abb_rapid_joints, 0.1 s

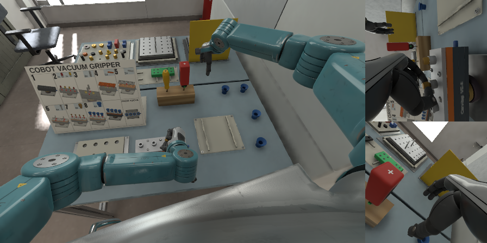R joints 75 35 -86 60 56 -49 46, 646 -301 203, 0 1 -100, 99 -16 0, 74, tips 15 2 124, 24 91 126, 7 91 125. L joints 50 -2 -104 89 -6 -94 49, 388 -44 112, 46 51 -72, -77 64 -4, 4, tips 18 -32 106, 18 -58 108, 6 -44 67. Torso joints 507. Base. Head -17 56. Camera 88 -21 672, 53 -17 -83, -30 -96 0
T_ROB_R: MoveAbsJ [75.1,35.3,-86.2,59.9,55.6,-49.2,46.5], vmax, fine, tool0;
T_ROB_R: g_MoveTo 74.4;
T_ROB_R: Set_thumb [15.2,1.8,124.3];
T_ROB_R: Set_index [23.5,91.1,125.6];
T_ROB_R: Set_middle [6.8,91.2,125.0];
T_ROB_L: MoveAbsJ [50.5,-2.0,-104.3,88.9,-6.1,-94.0,48.9], vmax, fine, tool0;
T_ROB_L: g_MoveTo 4.1;
T_ROB_L: Set_thumb [17.6,-32.1,106.0];
T_ROB_L: Set_index [18.4,-58.0,107.5];
T_ROB_L: Set_middle [6.1,-44.3,67.0];
Set_torso [507.4];
Set_base [0.0,0.0,0.0];
Set_head [-17.2,56.0];

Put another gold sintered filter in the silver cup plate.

T_ROB_R: MoveAbsJ [75.1,35.1,-86.2,59.5,55.7,-49.1,46.3], vmax, fine, tool0;
T_ROB_R: g_MoveTo 74.6;
T_ROB_R: Set_thumb [15.7,1.6,124.0];
T_ROB_R: Set_index [23.5,91.8,125.6];
T_ROB_R: Set_middle [6.8,91.4,125.1];
T_ROB_L: MoveAbsJ [49.0,-1.8,-102.9,88.5,-7.6,-93.4,47.5], vmax, fine, tool0;
T_ROB_L: g_MoveTo 3.5;
T_ROB_L: Set_thumb [17.6,-32.1,105.7];
T_ROB_L: Set_middle [6.1,-44.4,67.2];
Set_head [-17.1,55.9];
